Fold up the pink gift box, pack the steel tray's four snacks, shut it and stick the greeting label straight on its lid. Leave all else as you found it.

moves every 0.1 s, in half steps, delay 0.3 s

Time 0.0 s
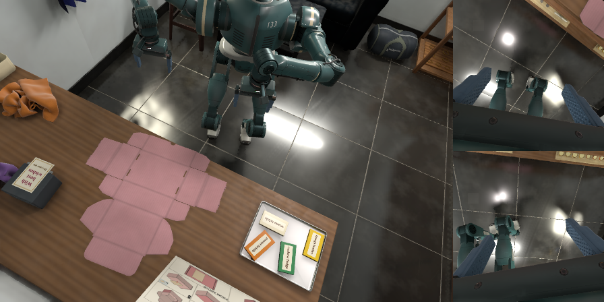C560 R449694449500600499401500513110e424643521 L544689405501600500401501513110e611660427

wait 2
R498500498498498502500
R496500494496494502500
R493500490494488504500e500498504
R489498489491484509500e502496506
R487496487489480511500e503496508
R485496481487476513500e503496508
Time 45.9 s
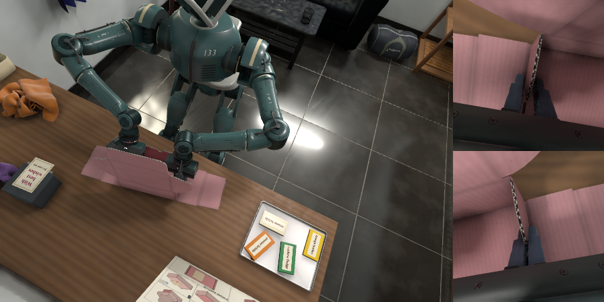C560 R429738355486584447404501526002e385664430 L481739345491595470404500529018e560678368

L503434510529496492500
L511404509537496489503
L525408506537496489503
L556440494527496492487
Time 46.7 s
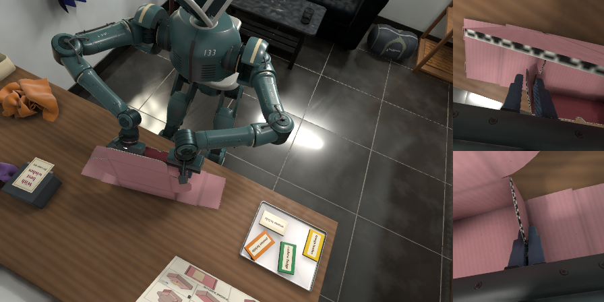C560 R429738355486584448404501526002e385664430 L490718347500600499403500526014e560670368

L589570463500510498500
L572576469500512498500
L554570474500510498500
L535562481500506500500
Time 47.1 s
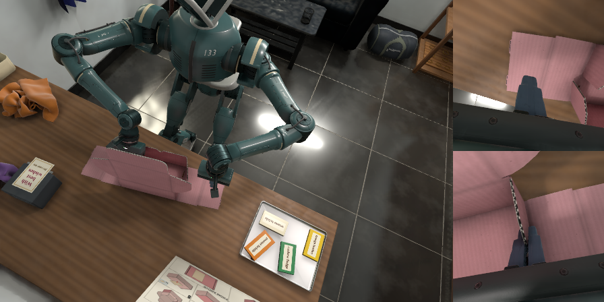C560 R429738355486584448404501526002e385664430 L517728339499600500405499531000e582675375

L519556489500502500500
L508540493
hold
L500516498
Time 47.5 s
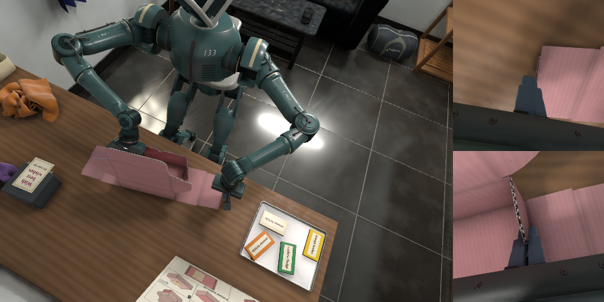C560 R429738355486584448404501526002e385664430 L525740335500600500407499536000e587679377

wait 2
L495514508500498500500e500498500
L489512517500496500500e504494502
Re509510489 L481512519
L477512516
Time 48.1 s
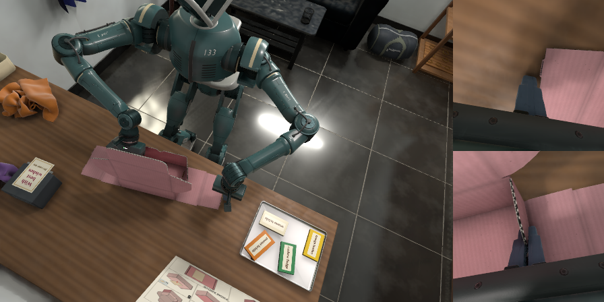C560 R429738355486584448404501527002e385664430 L525742335500600500407500536000e587681377

L483512507
L484512507
hold
hold
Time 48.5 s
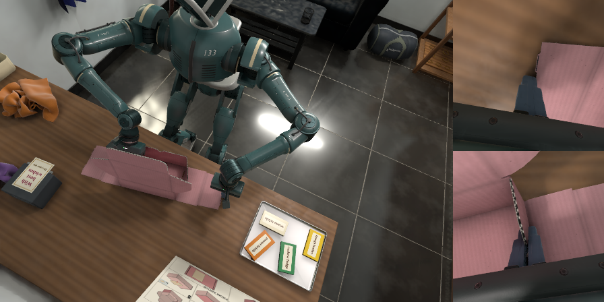C560 R429738355486584448404501527002e385663430 L524742337501600499406501534000e587679377

L484508507
L484504507
L484498505488502507500
L484492505473502512500
L482486505470500526500
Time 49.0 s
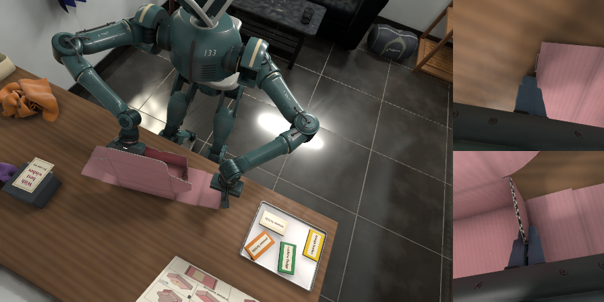C560 R429738355486584448404501526002e385663430 L524742337501600499406502533000e586679377

L478484506471498540500
L475480508476492550500
L471476510486488555500
L467472513500488558500
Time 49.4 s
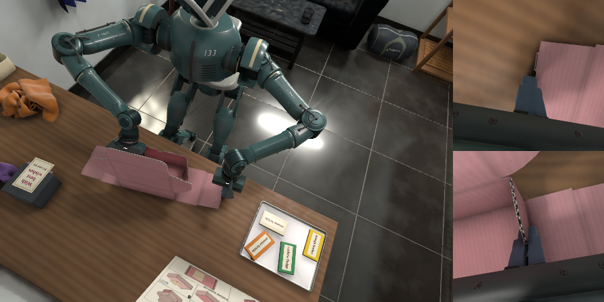C560 R429738355486584448404501526002e385663430 L523740337490597479405497532000e593679381

L467472515514492557500
L463480517524500548500
L461488511527508538500
L458498507528514526500
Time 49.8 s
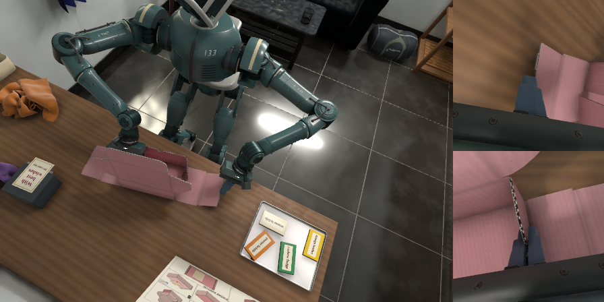C560 R429738355486584448404501526002e385663430 L520734338456584468410462523000e607680393

L460508505527518512500
L464526505526520496500
L466540505523520484500
L467554509520518470500
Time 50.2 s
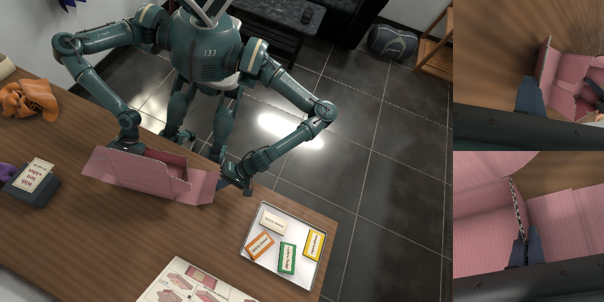C560 R428738355486584448404501527002e385663430 L512732341435575487424438519000e607682394

L476544502513514461500e430492445
L482526501505508460500
L484512501497502466500
L486502501497500488500
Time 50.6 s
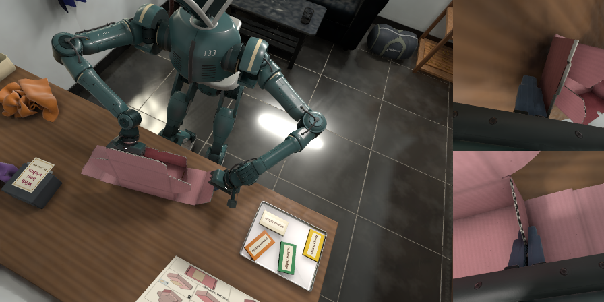C560 R428738355486584448404501527002e386663430 L506740343447585508418447520000e596685384

L486492501503500512500
L484482503506500526500
L482476503506500530500
L480472503506500530500
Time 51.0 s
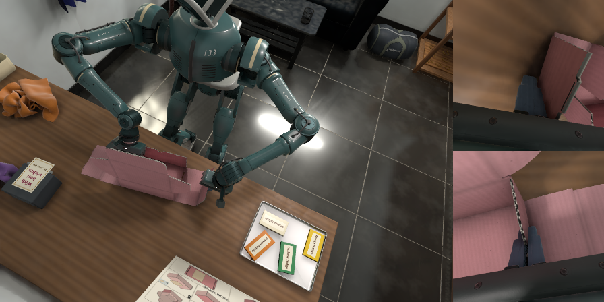C560 R428738355486584448404501527002e386663430 L505741343462592509410461522000e587682377

L478468502506500528514
L472462504506500522508
L462460507505500516522
L453462514503502514500
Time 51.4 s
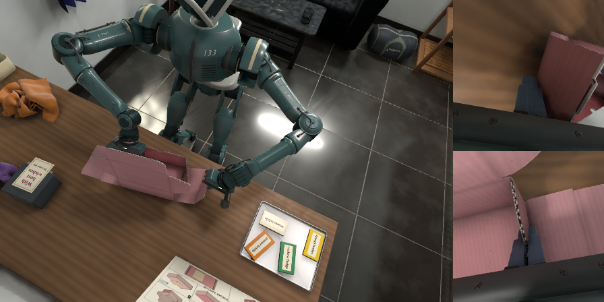C560 R428738355487584448404502527002e385663430 L502735343445582514420443520000e592684380

L447466516503502514532
L462474507503498510500
L464472505503498508528
L460478505503500508500
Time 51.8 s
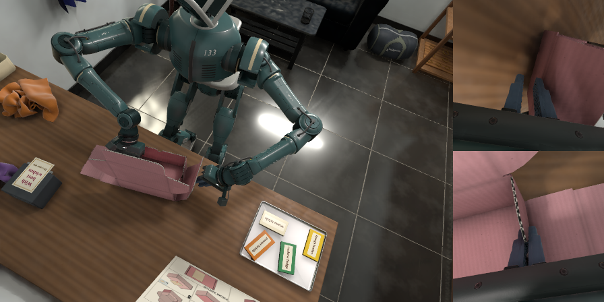C560 R428738355486583447404501527002e385663430 L496728345437576516426435518021e592684380

L460486505503500508500
L476494504
L492500501500500502500
hold
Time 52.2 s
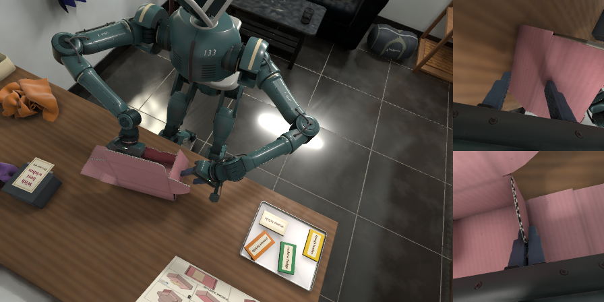C560 R428738355486584447404501527002e385663430 L488722347432572517430430517054e588684378

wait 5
L500502498
hold
hold
hold
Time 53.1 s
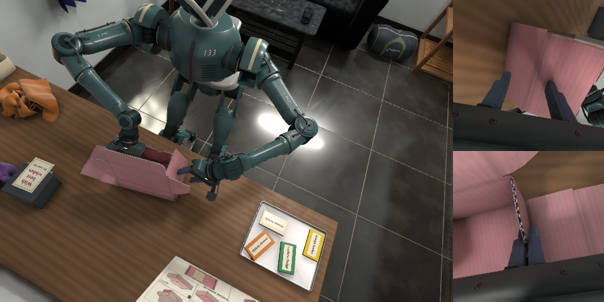C560 R428738355486584447404501527002e385663430 L486721348431571517432429517054e587684378

L482510501e487498493
L464516505e477500488
L460520507e473502486
L468520506500500498500
L478520504497500484500
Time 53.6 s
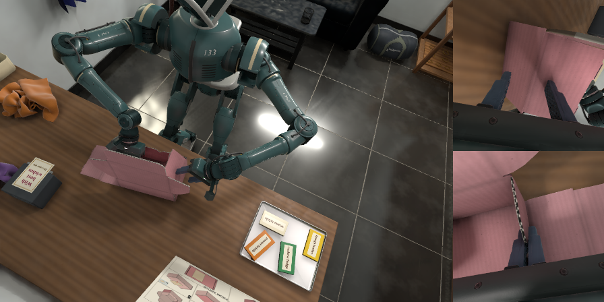C560 R428738355486584447404501527002e385663430 L482722349431571517431429517053e585684376

L488516501494500470503
L492514499493500464503
L496514498493500464495
L496514498491500465500
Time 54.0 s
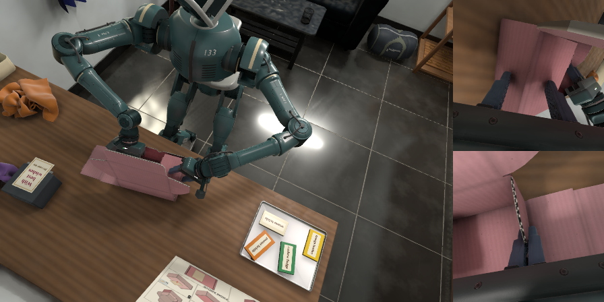C560 R428738355486584448404501527002e385663430 L478725350437576515426435518054e581683374

L496518498491500463500
L498520498491500463495
L502524498491500465500
L502528498494500468495
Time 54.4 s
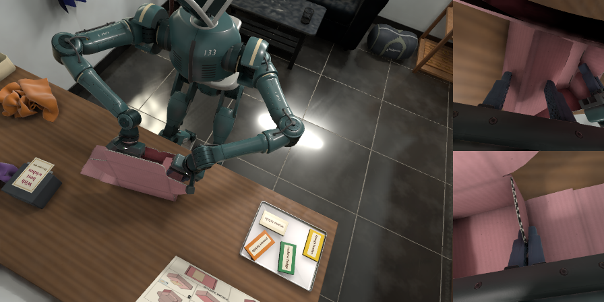C560 R428738355486584448404501527002e386663430 L477727350459591510412458522052e571677370

L508530495494500470500
L510534495494500474495
L514534493495500480500
L513534489487500489495
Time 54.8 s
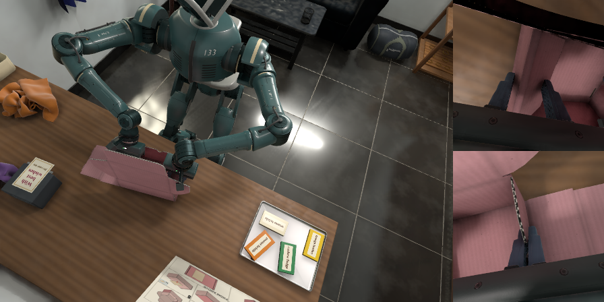C560 R428738355486584448404501527002e386663430 L478731350484599504404484523042e560671368

L515534487479500494500
L509524491484500497495e508492501
hold
L506508496500500500495
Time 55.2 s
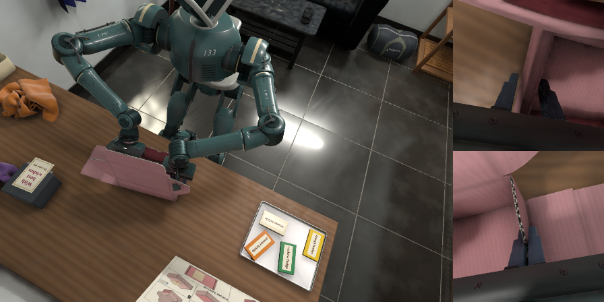C560 R428738355486584448404501527002e386663430 L481738348497600495403498524033e554671367

hold
L506506496502498498495
hold
L504506496500500496495
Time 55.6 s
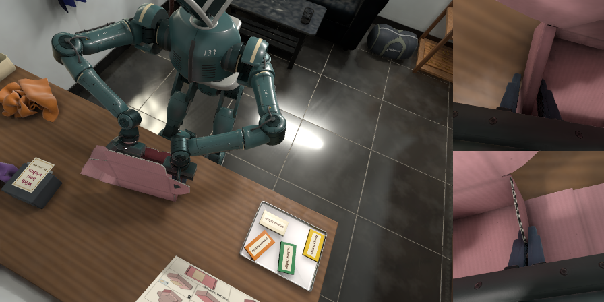C560 R428738355486584448404501527002e386663430 L481739348496599490403499524024e555670367

hold
L504506496502500498495
hold
L502506496500500498495
